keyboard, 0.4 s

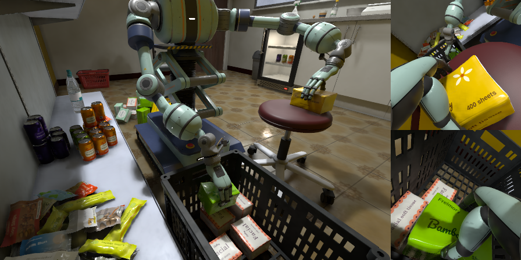R 103 554 537, -3 99 12, 47 12 -87, 57, tips 16 3 124, 20 75 126, 4 75 126, -13 83 122. L 538 243 829, -1 100 0, 86 1 51, 96, tips 15 26 115, 21 -119 116, 4 -120 117, -13 -120 114. Camera 731, 0 45 89, 100 -1 0

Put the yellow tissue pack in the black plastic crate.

R> d1 f29 w1 q1 x11 thumb -1 -4 1 index 1 3 1 L> thumb 0 -3 1
